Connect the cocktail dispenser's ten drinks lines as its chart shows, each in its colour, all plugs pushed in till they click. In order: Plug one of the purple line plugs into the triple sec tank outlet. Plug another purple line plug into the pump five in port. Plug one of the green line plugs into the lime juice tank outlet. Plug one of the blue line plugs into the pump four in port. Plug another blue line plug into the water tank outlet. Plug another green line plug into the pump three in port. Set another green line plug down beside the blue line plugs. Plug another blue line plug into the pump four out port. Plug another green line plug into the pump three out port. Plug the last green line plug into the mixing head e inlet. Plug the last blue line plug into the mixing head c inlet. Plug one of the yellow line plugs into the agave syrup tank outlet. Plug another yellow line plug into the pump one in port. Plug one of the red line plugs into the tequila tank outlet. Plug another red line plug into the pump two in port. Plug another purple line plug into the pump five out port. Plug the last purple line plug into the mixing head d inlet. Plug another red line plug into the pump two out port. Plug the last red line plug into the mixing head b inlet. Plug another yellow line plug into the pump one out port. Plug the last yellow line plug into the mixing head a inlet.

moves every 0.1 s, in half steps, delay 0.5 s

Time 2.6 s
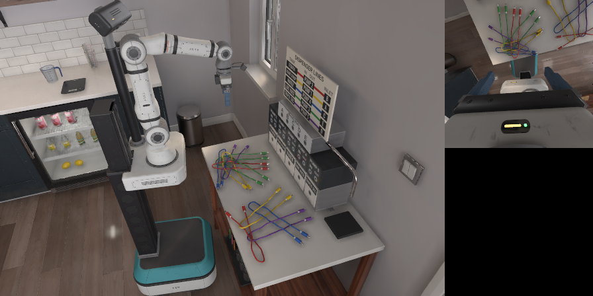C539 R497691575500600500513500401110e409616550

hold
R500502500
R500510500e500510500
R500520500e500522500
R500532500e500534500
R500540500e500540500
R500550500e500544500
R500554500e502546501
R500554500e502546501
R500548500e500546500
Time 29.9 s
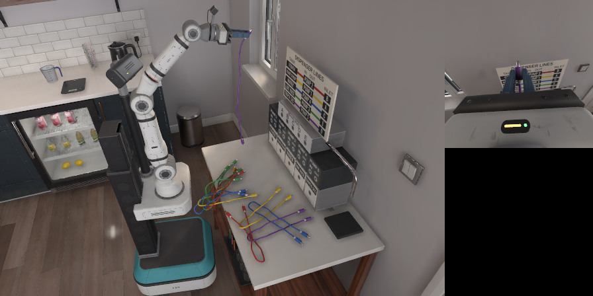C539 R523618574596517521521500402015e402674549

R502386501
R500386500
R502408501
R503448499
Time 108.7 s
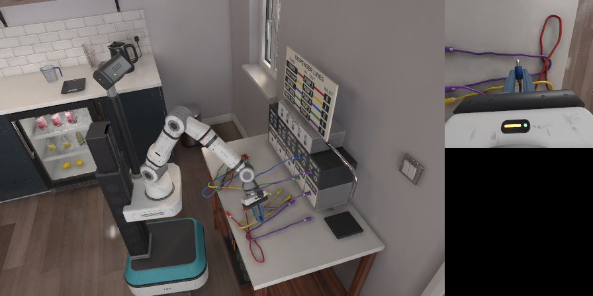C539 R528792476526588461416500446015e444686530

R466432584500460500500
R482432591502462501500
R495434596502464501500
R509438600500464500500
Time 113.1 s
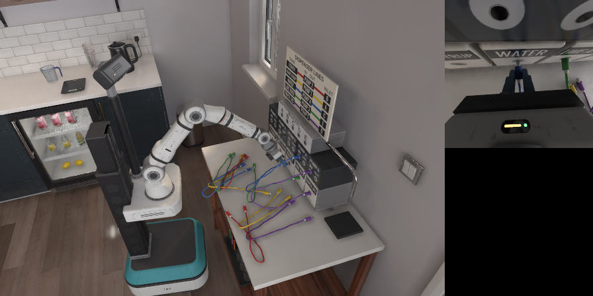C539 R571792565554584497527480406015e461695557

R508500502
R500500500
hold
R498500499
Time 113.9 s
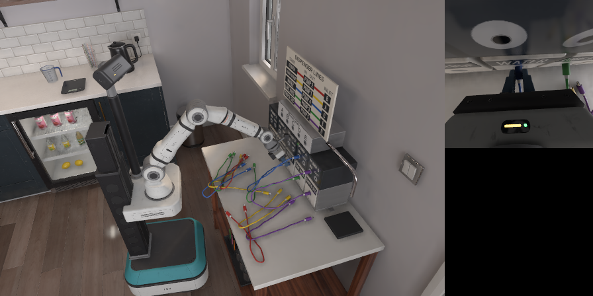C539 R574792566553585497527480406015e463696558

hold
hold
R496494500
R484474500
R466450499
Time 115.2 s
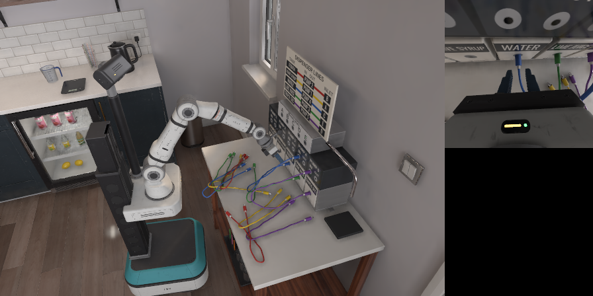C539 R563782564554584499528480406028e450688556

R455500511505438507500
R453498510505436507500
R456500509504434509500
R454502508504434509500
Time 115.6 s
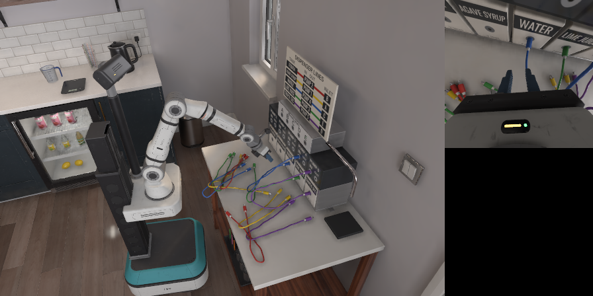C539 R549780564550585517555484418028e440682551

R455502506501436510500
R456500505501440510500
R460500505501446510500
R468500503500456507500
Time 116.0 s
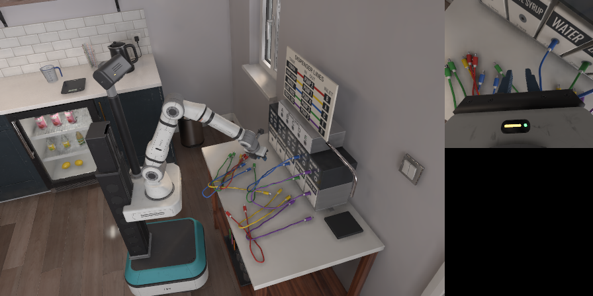C539 R540780567534586538584490447028e440682548

R476500502500466504500
R486500501
R495500501499492502500
R498500499500498500500
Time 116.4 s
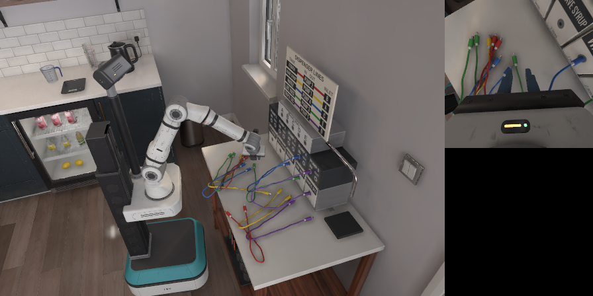C539 R531780568509587549599496488028e444684546

hold
hold
R500498500
hold
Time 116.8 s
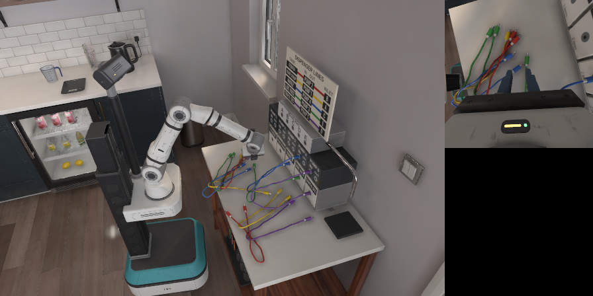C539 R526780568494587550599499512028e447686546

hold
R511512504502512501500
R522528510503524502500
R526548519506530501500
R523560527504526500500
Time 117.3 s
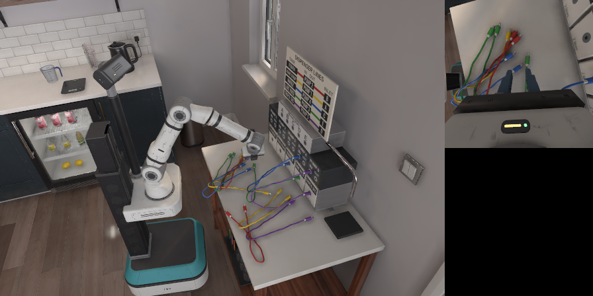C539 R526780568494587550599500513028e447686546

R514568536
R507570541500506500500
R500564539
R501556535
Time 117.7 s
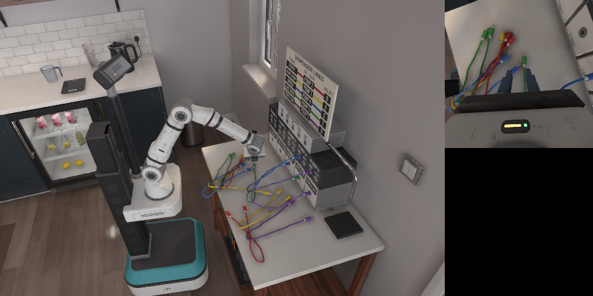C539 R529784570498586551600500503028e449686546

R501544526
R501534522
R500518512
R500506504
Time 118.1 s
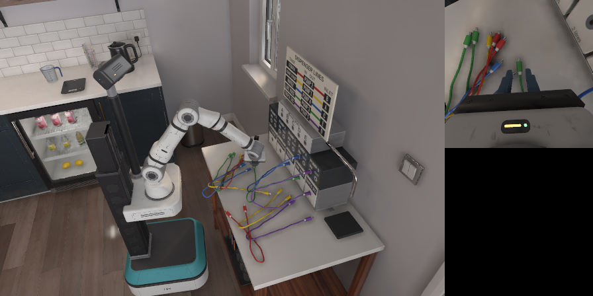C539 R531797577503585553600501494028e455690548

hold
hold
hold
R500500500500500500472
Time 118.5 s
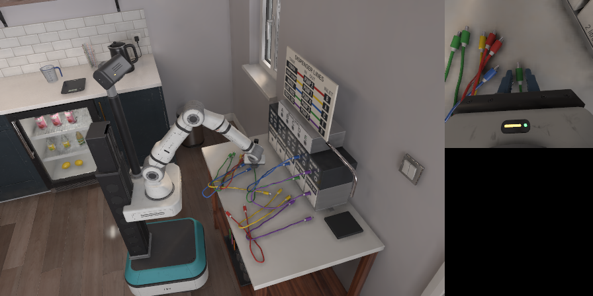C539 R532806582503585553600500494028e460694550

hold
hold
hold
R499494497
R497470485
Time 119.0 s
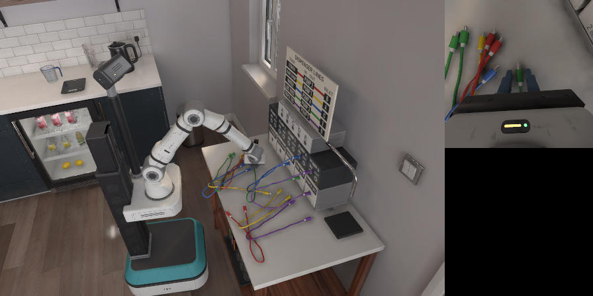C539 R532806582503585553600500493028e460694551

R493442468
R476424454500506500500
R455420449500510500500
R436424451498516499500
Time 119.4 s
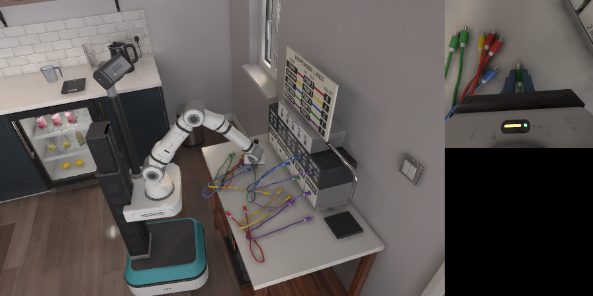C539 R532806582503585553600500493015e460694551

R426430453497518501500
R420434454497520501500
R420434454499520502500
R422432455499522502500
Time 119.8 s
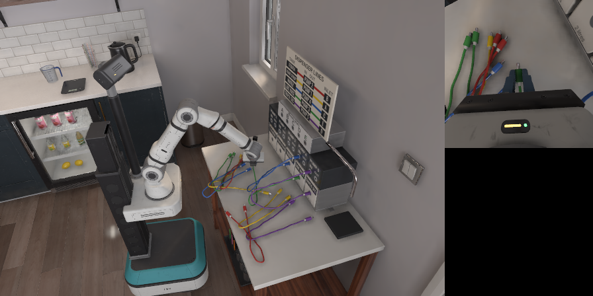C539 R529795576505585552600500491015e454690548

R431430456499528502500
R462426462497540501500
R501426470497552501500
R553444491499556502500
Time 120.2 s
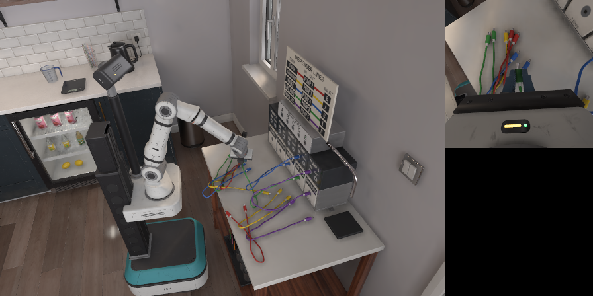C539 R514781566512586550598499478015e433679546

R593468510499554502500
R616488523500548500500
R617494526501542498500
R615496525501540498500
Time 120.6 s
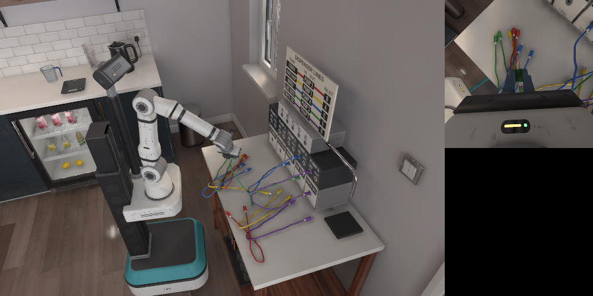C539 R503766558523586546590499456015e410674547

R617498526501540498500
R616498527499540497500
R614498526499540497500
R612498525499538497500
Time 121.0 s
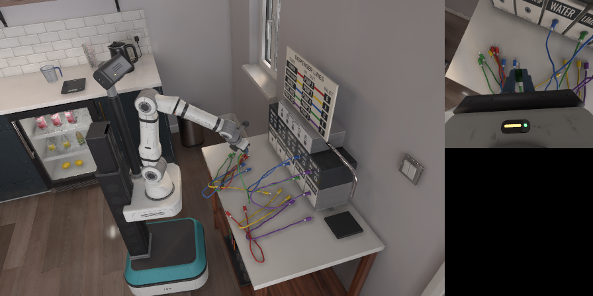C539 R521760560536586535569500428015e412674548

R608504525501534498500
R591510522501524498500
R568514518501512498500
R540510511
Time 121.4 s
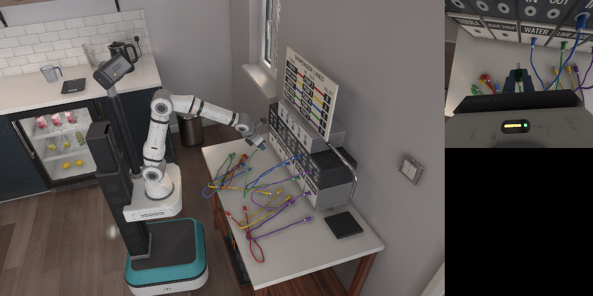C539 R543759565545586524547500412015e427677549

R516504505
R503500499
hold
hold
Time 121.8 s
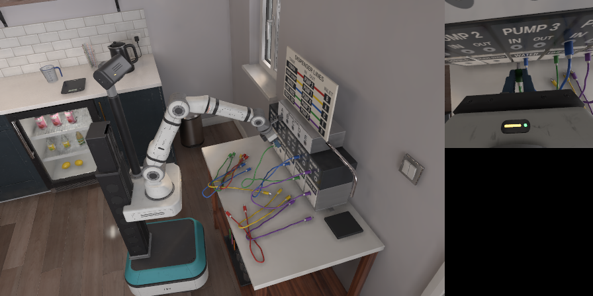C539 R563761569549586514528500404015e444684553

R500500500
hold
hold
hold
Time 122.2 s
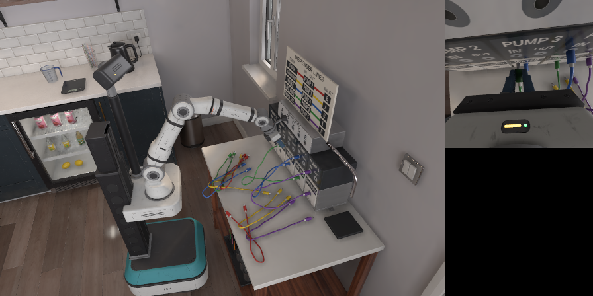C539 R567762570550586514528500404015e448686554

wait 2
R509496505
R515492511
R517496510
R515502506
R514506504
R516506505
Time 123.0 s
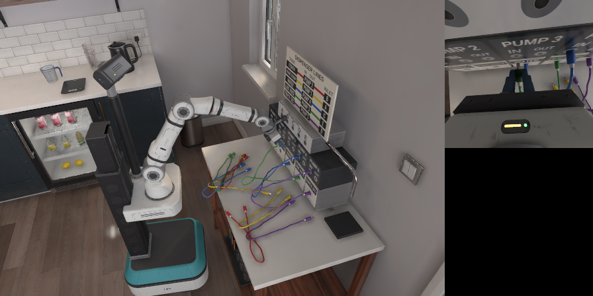C539 R567762570549586514528500404015e448686554

R518500506
R521498508
R526498508
R527498509
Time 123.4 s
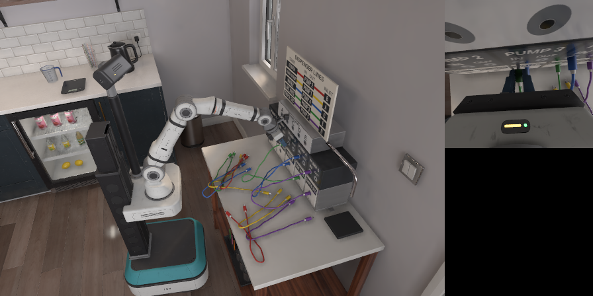C539 R570761572549586514528500404015e451688555

R526498508
hold
R510498503
R502498501
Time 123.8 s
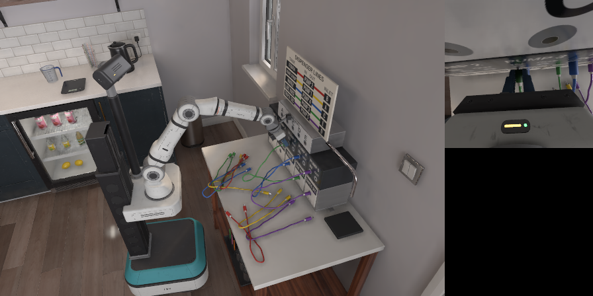C539 R572762572548587514528500404015e454690555

R499498502
hold
hold
R500498500500500500514
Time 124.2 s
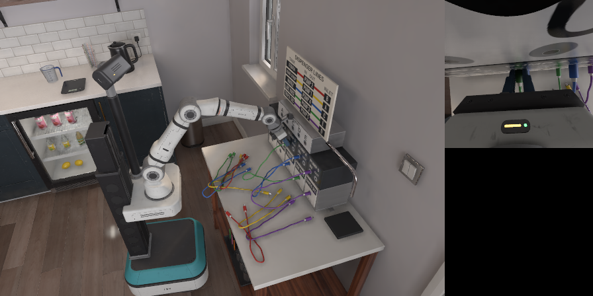C539 R574762573547587514528500404015e456691556

hold
hold
hold
R497494501
R486472496
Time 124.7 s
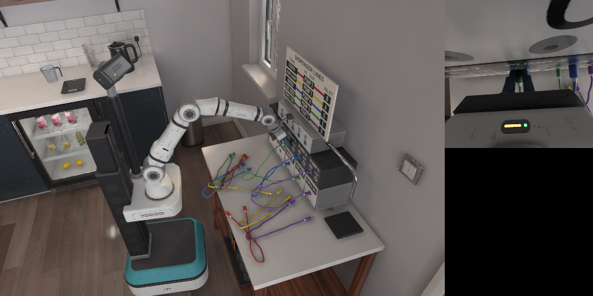C539 R574762573549586514528500404015e455690555

R469452494
R441460503500492500500
R417488517500482500500
R401522528500474500500
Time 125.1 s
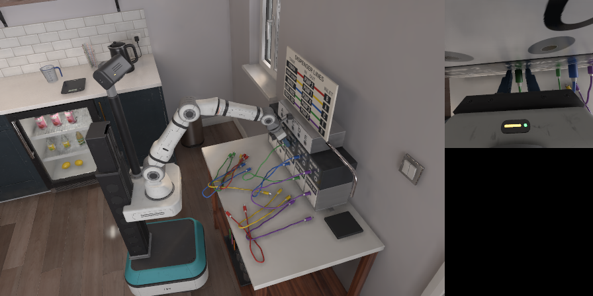C539 R574762572549586514528500404028e455690555

R398544533500470500500
R396556537499468502500
R396558537499466502500
R396556537499468502500
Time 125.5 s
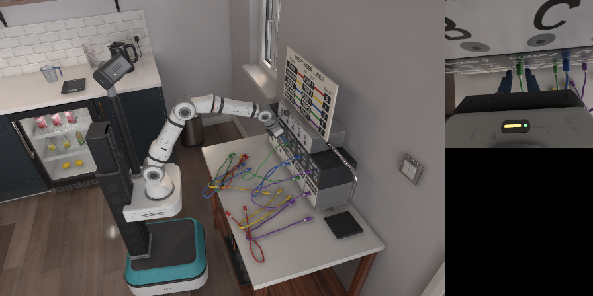C539 R568755572549586515529500404029e448686555

R396556537499468502500
R395558539499468502500
R394556536499468502500
R397556535499468502500
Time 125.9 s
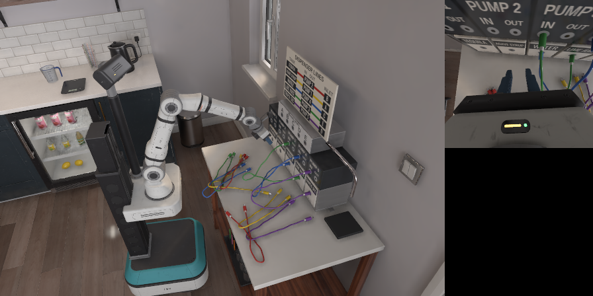C539 R548762579545586524547500412029e434680554

R397556535501468503500
R399556534501468503500
R406550531500470500500
R423540525500476500500
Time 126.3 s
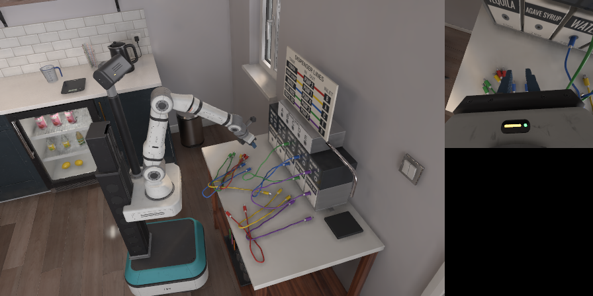C539 R527774587539586533566499425029e425677554

R442530520500482500500
R466518511
R485508505499494502500
R497502501
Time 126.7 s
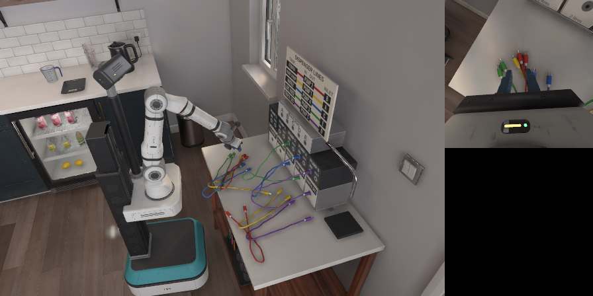C539 R506785594530586540580500441029e419675554

hold
R500500500
hold
hold
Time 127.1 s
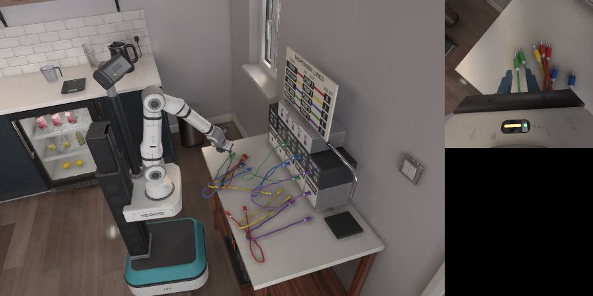C539 R494792598525586544587499452029e416675554

R499524509504500498500
R501548519506498497500
R506560526
R510552527
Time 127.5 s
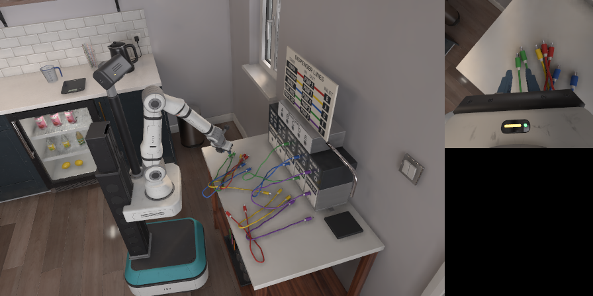C539 R494792598524587544588500453029e417675555

R509540521
R507530516
R504516509
hold
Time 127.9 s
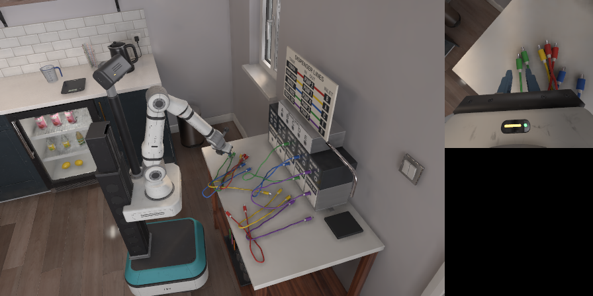C539 R494798601525585546588500453029e421676556

hold
R500498500502500501500
hold
hold
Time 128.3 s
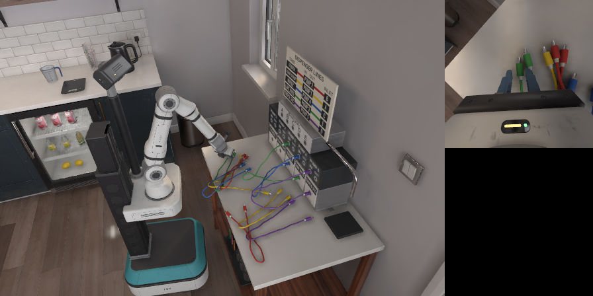C539 R496806605525585546588500453028e430679560

hold
R500500500500500500472
hold
hold
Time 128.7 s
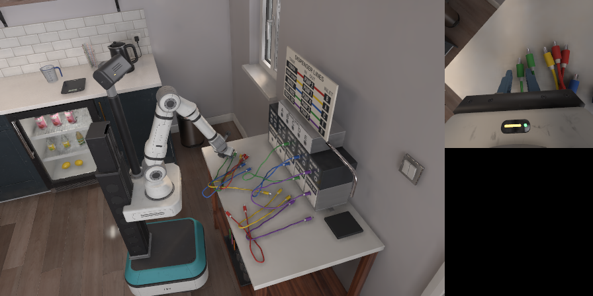C539 R496806605525585547588500453029e431679561

hold
hold
hold
hold
hold
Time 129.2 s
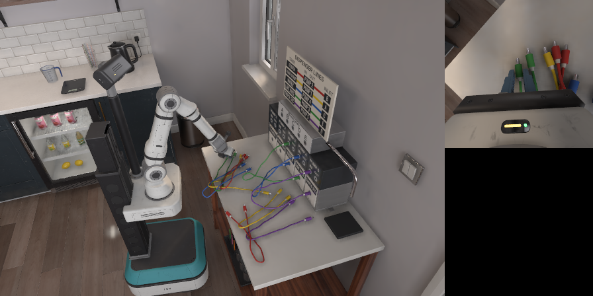C539 R496806605524585547588500453016e432679561

R495470485
R493440475
R508420482501506498500
R536424502504510498500
R560434523504512498500
R572442535504514498500
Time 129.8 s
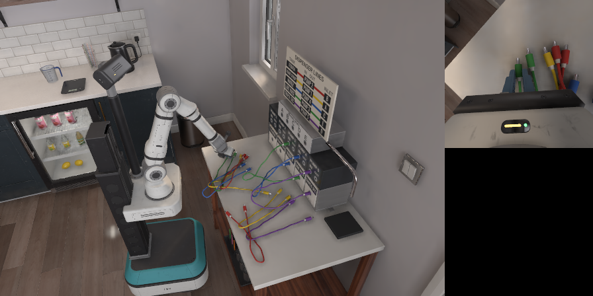C539 R496806605524585547588500453015e432679561

R578446540505514496500
R578444540506514494500
R572436535507514495500
R565430531507516495500
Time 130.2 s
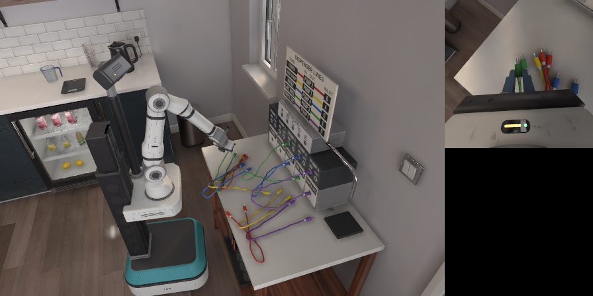C539 R500791603527584547586500449015e421676556

R558422524507516495500
R549414519506516494500
R538406510507514492500
R529402505507514492500
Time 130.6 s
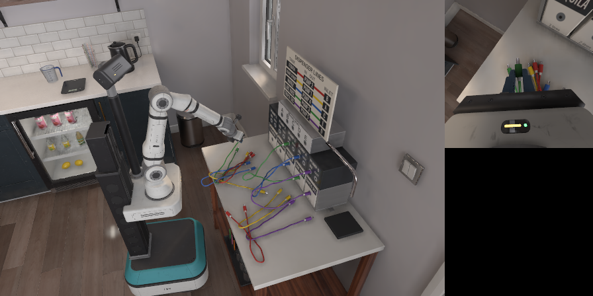C539 R515780610534582546581500442015e424677558

R518400497507512492500
R510400494507512492500
R506400490507512492500
R503400488507512492500
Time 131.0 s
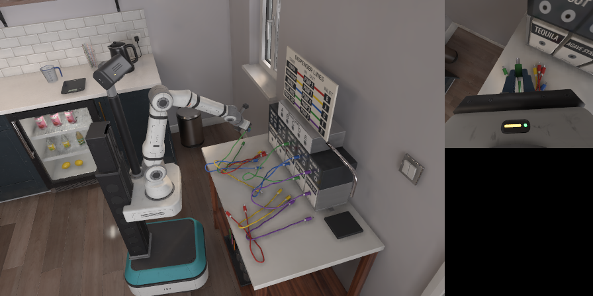C539 R526764615541579546574500433015e424677559

R501400487506510494500
R499400486507510492500
R501398487507510492500
R498398487508510491500
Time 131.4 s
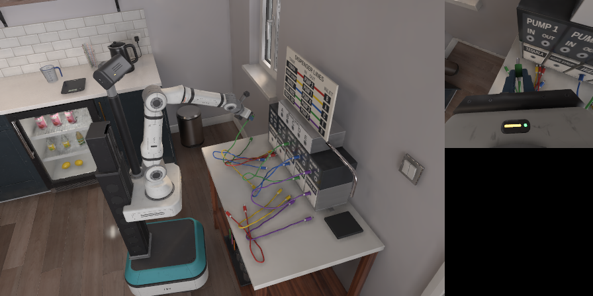C539 R529744614549574546568499427015e417675556

R498400487508510491500
R498400487508510491500
R500398488508510491500
R500398488507508488500
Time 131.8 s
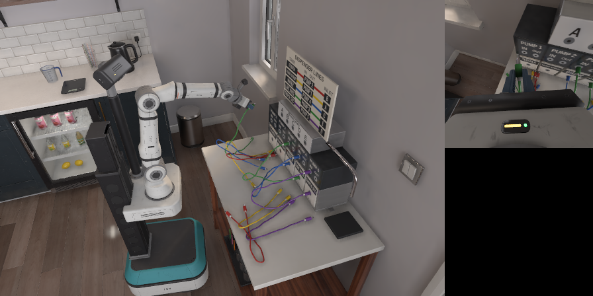C539 R529724611556569545563500422015e410674553

R499398490508508486500
R497400489508508486500
R499398490508508486500
R497396489508508486500
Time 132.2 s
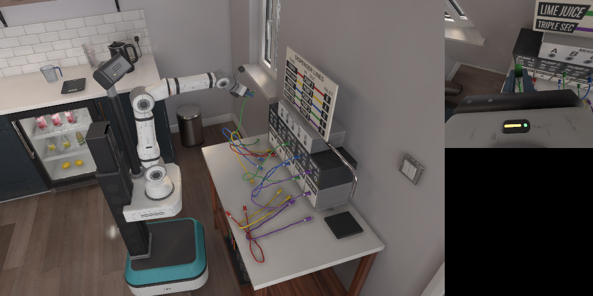C539 R529704609564563544557500418015e405673551

R496396491508510486500
R496398491508510486500
R498398492508508486500
R499396490508508486500
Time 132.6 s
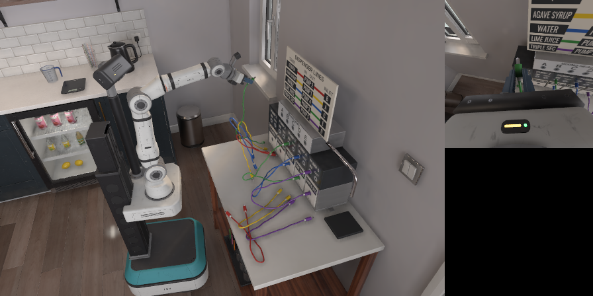C539 R528684607571555543552499415015e402673550

R499396490509508484500
R496396491509508484500
R498396492507508483500
R498398492506508485500
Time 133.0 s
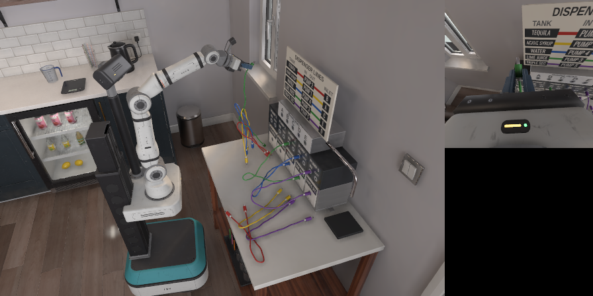C539 R528663605579546541547499412015e401673550

R500408493505508487500
R498422492504506489500
R499452495502504492500
R498480496
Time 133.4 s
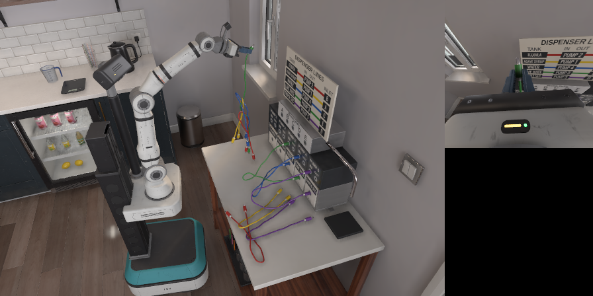C539 R527643603585535539542500409015e405673551

R498498496501500498500
hold
hold
hold
